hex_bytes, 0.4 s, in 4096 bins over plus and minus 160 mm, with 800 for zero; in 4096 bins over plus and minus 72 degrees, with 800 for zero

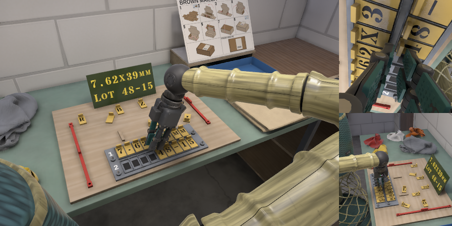R -35 571 581, -30 94 -16, 46 0 -89, 16. Base. Camera 632, 1 61 79, 100 -2 0

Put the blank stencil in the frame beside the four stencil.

73460B7B3827860876DB6800800800
